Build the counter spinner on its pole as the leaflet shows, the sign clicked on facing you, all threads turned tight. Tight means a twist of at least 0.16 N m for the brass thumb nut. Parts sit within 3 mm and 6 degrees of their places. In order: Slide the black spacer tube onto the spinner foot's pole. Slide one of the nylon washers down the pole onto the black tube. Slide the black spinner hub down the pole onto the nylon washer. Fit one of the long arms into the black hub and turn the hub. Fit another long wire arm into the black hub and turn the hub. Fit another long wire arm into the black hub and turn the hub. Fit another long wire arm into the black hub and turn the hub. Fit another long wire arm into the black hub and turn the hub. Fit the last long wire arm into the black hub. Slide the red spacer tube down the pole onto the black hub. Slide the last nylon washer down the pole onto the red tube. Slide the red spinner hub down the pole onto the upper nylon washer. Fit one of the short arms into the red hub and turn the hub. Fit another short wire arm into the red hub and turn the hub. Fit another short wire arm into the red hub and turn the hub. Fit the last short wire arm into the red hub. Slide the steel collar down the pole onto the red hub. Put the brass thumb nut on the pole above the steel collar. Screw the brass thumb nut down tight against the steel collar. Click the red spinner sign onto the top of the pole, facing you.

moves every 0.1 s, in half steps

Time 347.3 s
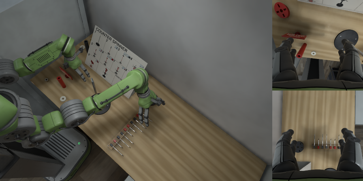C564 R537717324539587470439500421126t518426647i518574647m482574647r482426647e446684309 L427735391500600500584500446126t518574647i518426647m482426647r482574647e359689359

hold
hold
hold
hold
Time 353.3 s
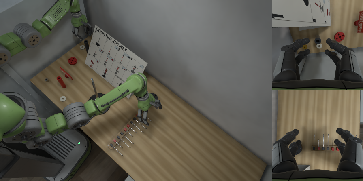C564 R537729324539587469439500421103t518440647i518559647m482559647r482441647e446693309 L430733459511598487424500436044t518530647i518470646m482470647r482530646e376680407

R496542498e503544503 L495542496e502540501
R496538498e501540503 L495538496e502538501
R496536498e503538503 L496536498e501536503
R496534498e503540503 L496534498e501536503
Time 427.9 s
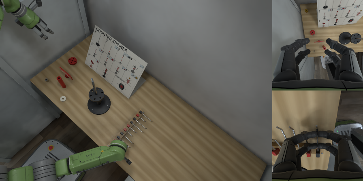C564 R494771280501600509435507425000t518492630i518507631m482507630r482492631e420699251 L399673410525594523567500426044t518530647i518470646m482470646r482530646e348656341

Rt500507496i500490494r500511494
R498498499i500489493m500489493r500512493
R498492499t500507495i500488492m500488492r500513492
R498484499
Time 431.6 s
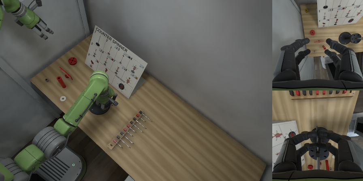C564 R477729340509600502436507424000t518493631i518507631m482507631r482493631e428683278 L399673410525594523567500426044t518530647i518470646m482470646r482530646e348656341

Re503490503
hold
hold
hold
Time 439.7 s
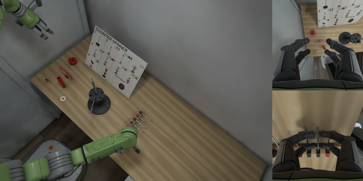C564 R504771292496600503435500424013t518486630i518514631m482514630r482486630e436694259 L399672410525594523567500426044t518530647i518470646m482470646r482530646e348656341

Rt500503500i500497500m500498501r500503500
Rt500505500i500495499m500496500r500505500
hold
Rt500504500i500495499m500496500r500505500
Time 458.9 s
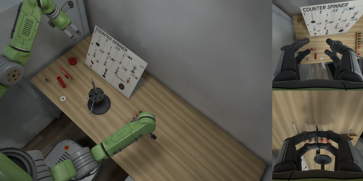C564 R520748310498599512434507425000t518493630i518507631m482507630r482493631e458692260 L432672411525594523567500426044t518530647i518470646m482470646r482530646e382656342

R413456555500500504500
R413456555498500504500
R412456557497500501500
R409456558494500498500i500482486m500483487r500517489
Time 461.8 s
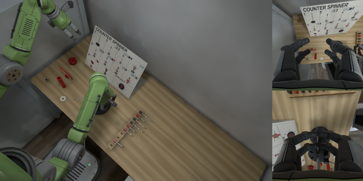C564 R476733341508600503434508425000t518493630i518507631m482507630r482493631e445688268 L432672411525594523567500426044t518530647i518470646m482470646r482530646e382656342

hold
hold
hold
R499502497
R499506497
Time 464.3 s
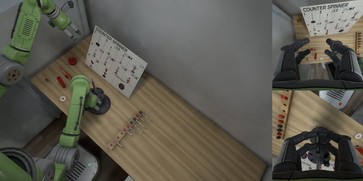C564 R456735334507600495402508518000t518493630i518507631m482507630r482493631e440694263 L432672411525594523567500426044t518530647i518470646m482470646r482530646e382656342

R499500497e500482500 Le501502503
hold
hold
R501500498500500500500t500508494i500486490m500486490r500513493
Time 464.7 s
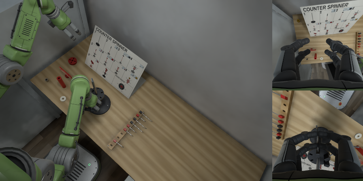C564 R456736334507600495402508518000t518493630i518507631m482507630r482493631e440691263 L432672411525594523567500426044t518530647i518470646m482470646r482530646e382656342

Rt500503498i500495497m500495497r500505498
Rt500499500i500501500m500501500r500499500
R499498497t500498500
R499496497t500497500i500502500m500502500r500498500
R498490499t500497500i500504500m500503500r500496500
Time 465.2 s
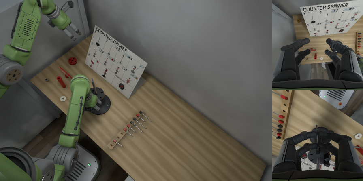C564 R456735334507600495402508518001t518491630i518508631m482508630r482492631e440691263 L432672411525594523567500426044t518530647i518470646m482470646r482530646e382656342

R498480499t500495500i500506500m500506500r500494500
R498472499500498500500m500505500
R503468499501496503500
R512468496502492505500
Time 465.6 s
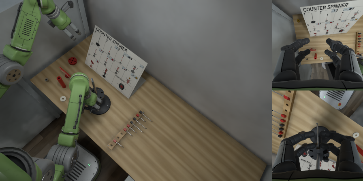C564 R456730334507600495402507517011t518486630i518513631m482514630r482487631e440688263 L432672411525594523567500426044t518530647i518470646m482470646r482530646e382656342

R535484493503482508500
R556502490505470509500
R577518486507460509500
R590530481508452507500
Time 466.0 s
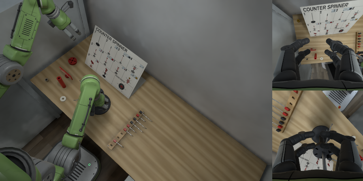C564 R467730333500600499400500497012t518486630i518514631m482514630r482486631e443688262 L432672411525594523567500426044t518530647i518470646m482470646r482530646e382656342

R596538477506450507500
R597540475505452504500
R596544472506454500500
R594546471505456498500
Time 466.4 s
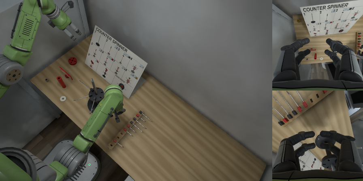C564 R487739328495600503408497462012t518486630i518514631m482514630r482486631e448690262 L432672411525594523567500426044t518530647i518470646m482470646r482530646e382656342

R595550469503458497500
R593554469502460496500
R590558465500464496500
R586560464500468494500
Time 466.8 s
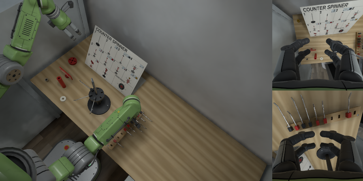C564 R505749322495600503421498439012t518486630i518514631m482514630r482486631e456691265 L432672411525594523567500426044t518530647i518470646m482470646r482530646e382656342

R575558464500472494500
R563552467499478493500
R544538477498486495500
R526524485500492496500
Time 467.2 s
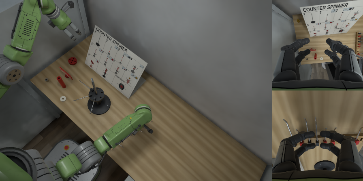C564 R520761315497600501434499425012t518486630i518514631m482514630r482486631e463692266 L433672411525594523567500426044t518530647i518470646m482470646r482530646e382656342

R511510494
R502502496499498497500
hold
hold
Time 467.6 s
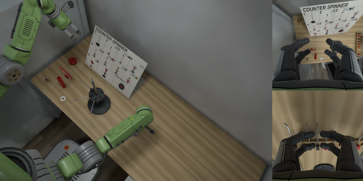C564 R523763314499600501436500423012t518486630i518514631m482514630r482486631e463692266 L432672411525594523567500426044t518530647i518470646m482470646r482530646e382656342

hold
hold
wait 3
R497502501502500501500
R497510501504502502500
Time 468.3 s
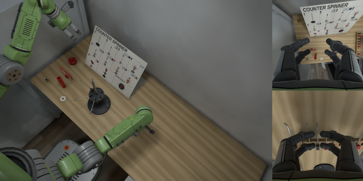C564 R523763314499600501436500423012t518486630i518514631m482514630r482486631e463693266 L432672411525594523567500426044t518530647i518470646m482470646r482530646e382656342

R498518499503502503500
R499524497503502503500
R498524499504500502500
R498524499
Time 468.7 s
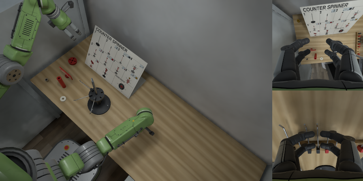C564 R523767315497600503435500424012t518486630i518514631m482514630r482486631e464694266 L432672411525594523567500426044t518530647i518470646m482470646r482530646e382656342

R498518499
R498510499500500500500
R498504499
R496502498
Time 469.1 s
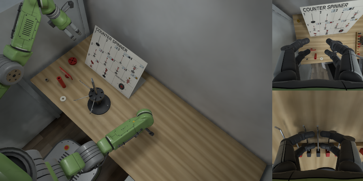C564 R523771315496600503435500424012t518486630i518514631m482514630r482486631e465694266 L432672411525594523567500426044t518530647i518470646m482470646r482530646e382656342

hold
Rm500501501
Rt500504500i500497499m500498501r500503500
Rt500506500i500495500m500496501r500505500
Rt500505500i500495500r500505500
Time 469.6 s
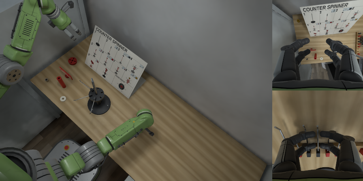C564 R523771315496600503435500424007t518489630i518512631m482512630r482488631e465694266 L433672411525594523567500426044t518530647i518470646m482470646r482530646e382656342

Rt500504500i500495500m500496501r500505500
Rt500503501i500494500m500496501r500505500
Rt500503500m500496500r500505500
Rt500499500i500498499m500499500r500501500
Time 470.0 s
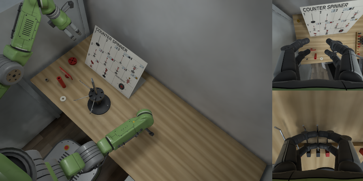C564 R523771315496600503435500424000t518493631i518508632m482508631r482493631e465694266 L432672411525594523567500426044t518530647i518470646m482470646r482530646e382656342

Rt500502497i500494495m500495496r500506496
Rt500503497i500493495m500494496r500506495
Rt500505497i500491495m500492496r500509495
Rt500506497m500491496
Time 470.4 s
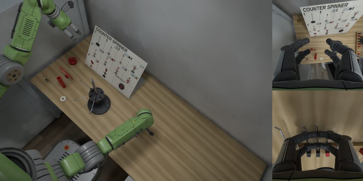C564 R523771315496600503435500424000t518493630i518507631m482508630r482493631e465694266 L433672411525594523567500426044t518530647i518470646m482470646r482530646e382656342

Ri500490494m500491495r500510494
Rt500507496i500489493m500490494r500511493
Ri500488493m500489494r500512493
R496494498t500507495i500487492m500488493r500513492
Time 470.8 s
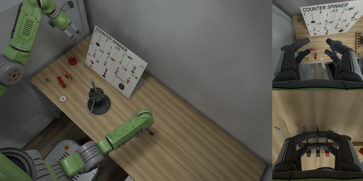C564 R523771315496600503435500424000t518493631i518507631m482508631r482493631e465694266 L432672411525594523567500426044t518530647i518470646m482470646r482530646e382656342

R496486498
R497468501t500509495i500486491m500487492r500514491
R497452501t500509494
R496452498i500485490m500486491r500515490
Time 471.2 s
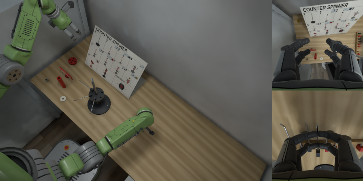C564 R523765315496600504435500424000t518493631i518507631m482508631r482493631e463693266 L433672411525594523567500426044t518530647i518470646m482470646r482530646e382656342

R498462499t500510493i500483489m500484490r500517489
R499480497t500509494i500485490m500486491r500515490
Rr500514490
hold
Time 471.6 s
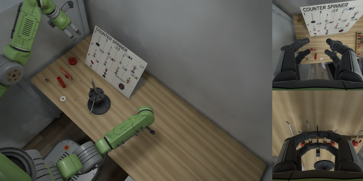C564 R523760315496600504435500424000t518493631i518507631m482508631r482493631e463692266 L432672411525594523567500426044t518530647i518470646m482470646r482530646e382656342

hold
R488492504
R474484511
R455470520499500497500
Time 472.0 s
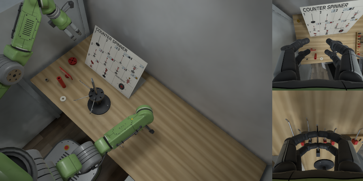C564 R521759316497600504435500424000t518493631i518507631m482508631r482493631e462692265 L433672411525594523567500426044t518530647i518470646m482470646r482530646e382656342

R437458528497500497500
R425444536497498497500r500515490
R421434541t500510493i500483488m500484489r500517488
R419430545496498498500t500511492i500481487m500482488r500518487
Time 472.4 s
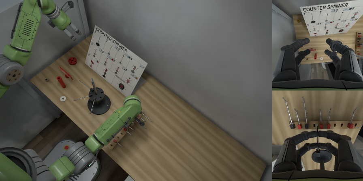C564 R506748323499600502436501423000t518493631i518507631m482508631r482493631e454691265 L432672411525594523567500426044t518530647i518470646m482470646r482530646e382656342

R418430547496498498500t500512491i500481486m500481487r500519486
R418432548496500498500
R419438551496500498500
R422452548494498498500
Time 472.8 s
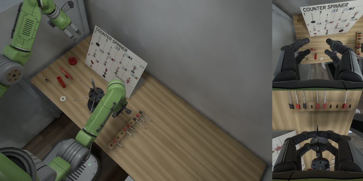C564 R489734333502600500436501423000t518493631i518507631m482507631r482493631e450686268 L432672411525594523567500426044t518530647i518470646m482470646r482530646e382656342

R431466543494498498500
R449480531
R468490519498498499500t500509494i500485490m500486491r500515490
R486498507i500486491
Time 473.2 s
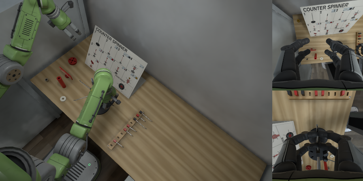C564 R478729341504600496437500422000t518493631i518507631m482507631r482493631e448683272 L432673411525594523567500426044t518530647i518470646m482470646r482530646e382656342

R496498500
hold
hold
hold
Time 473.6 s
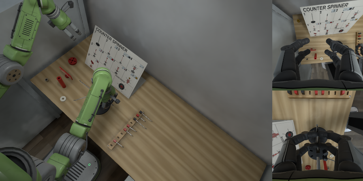C564 R477729341504600496438500422000t518493631i518507631m482507631r482493631e448683273 L432672411525594523567500426044t518530647i518470646m482470646r482530646e382656342

hold
R497502501
R495504502
R495506502499500502500
R495508502
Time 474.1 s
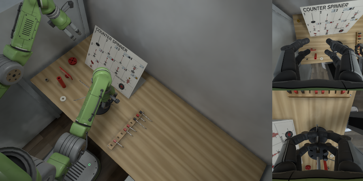C564 R477730342503600496438499422000t518493631i518507631m482507631r482493631e448684273 L432672411525594523567500426044t518530647i518470646m482470646r482530646e382656342

R496508500
R498508499
R499506497
R499504497
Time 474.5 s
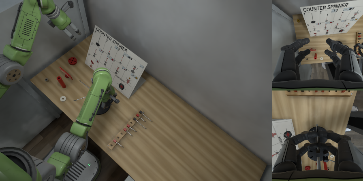C564 R476732342503600496438499422000t518493631i518507631m482507631r482493631e448684273 L432672411525594523567500426044t518530647i518470646m482470646r482530646e382656342

hold
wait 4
R502498496
hold
Ri500485490m500485490
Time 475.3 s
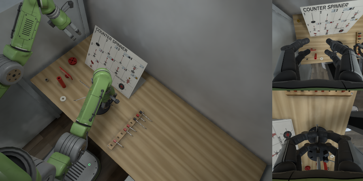C564 R476732342503600496438499422000t518493631i518507631m482507631r482493631e448685273 L432672411525594523567500426044t518530647i518470646m482470646r482530646e382656342

Rt500510492i500483488m500484488r500517488
Rt500511491i500482487m500482487r500519486
Rt500512491i500481486
R502502496
R500506496
R496512494500506500500
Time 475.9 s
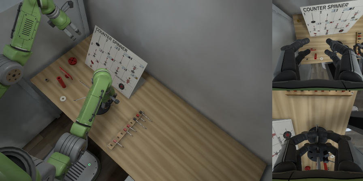C564 R476733342503600496437499422000t518493631i518507631m482507631r482493631e448685273 L432672411525594523567500426044t518530647i518470646m482470646r482530646e382656342

R494514489500514500500
R485508483500528500500t500509494i500486491m500486491r500515490
R476504475500544500500
R468502472500552500500t500510493i500484489m500485489r500516489
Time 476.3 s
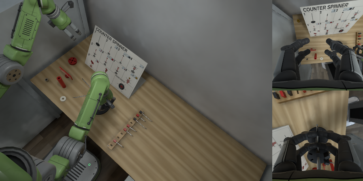C564 R473735338502600496420499440000t518493631i518507631m482507631r482493631e446687270 L432673411525594523567500426044t518530647i518470646m482470646r482530646e382656342

R465500475500554500500t500511492i500483488m500483488r500518487
R463498480500554500500t500512491i500481486m500481486r500519486
R461500484498554499500
R461500489498554499500
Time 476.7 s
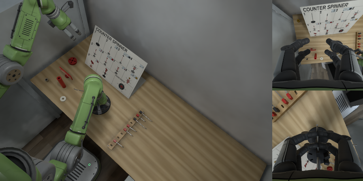C564 R466735335501600495404499471000t518493631i518507631m482507631r482493631e443690266 L432672411525594523567500426044t518530647i518470646m482470646r482530646e382656342

R461500490499556502500
R459498494501554503500
R460498499500552500500
R468498500500542500500
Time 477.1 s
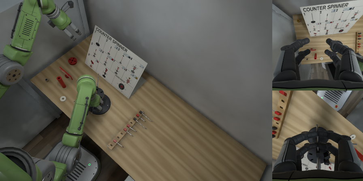C564 R456735334499600495401500515000t518493631i518507631m482507631r482493631e442693264 L432672411525594523567500426044t518530647i518470646m482470646r482530646e382656342

R480498502499528502500
R492500499499510502500
R501500498500496500500t500510492i500483488m500484488r500517488
R506500496500492500500t500508494i500486491m500486491r500514491
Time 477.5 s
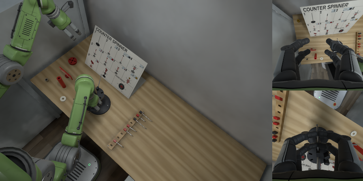C564 R455735334498600495402499520000t518493631i518507631m482507631r482493631e441693264 L432673411525594523567500426044t518530647i518470646m482470646r482530646e382656342

R506498496500492500500
hold
hold
hold
Rt500504497i500493496m500493496r500508496
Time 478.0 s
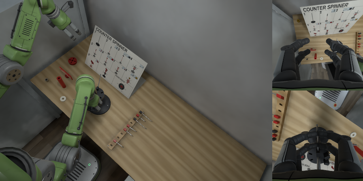C564 R456735334498600495402499518000t518493631i518507631m482507631r482493631e441693264 L432672411525594523567500426044t518530647i518470646m482470646r482530646e382656342

Rt500499500i500499500m500499500r500501500
Ri500501500m500501500r500499500
Rt500498500i500502500m500502500r500498500
R499496497t500497500i500503500m500503500r500497500
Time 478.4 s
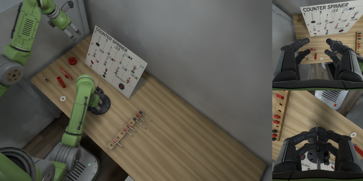C564 R456735334498600495402499518000t518492631i518508631m482509631r482492632e441693264 L432672411525594523567500426044t518530647i518470646m482470646r482530646e382656342

R499490497t500494500i500507500m500506500r500493500
R500480500i500506499r500494499
R502472501
R509468499500496500500
